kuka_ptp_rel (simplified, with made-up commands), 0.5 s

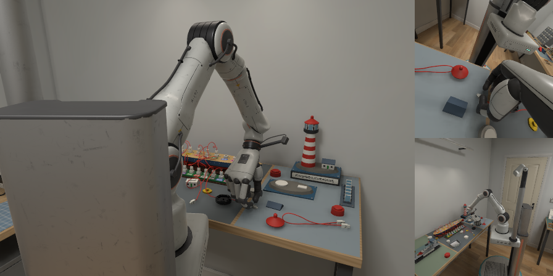R joints 27 38 100 -32 91 163, 417 -237 15, -4 -16 -99, -85 52 -5, 5, tips 24 47 155, 25 86 157, 9 62 105, -14 57 94, -30 55 84. Torso joints 554. Base. Camera -491 -192 534, 95 11 -29, 11 -99 -2

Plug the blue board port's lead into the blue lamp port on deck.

PTP_REL {A1 0.52, A2 2.83, A3 -4.17, A4 -0.16, A5 4.16, A6 -0.81}
GRIP(4.2)
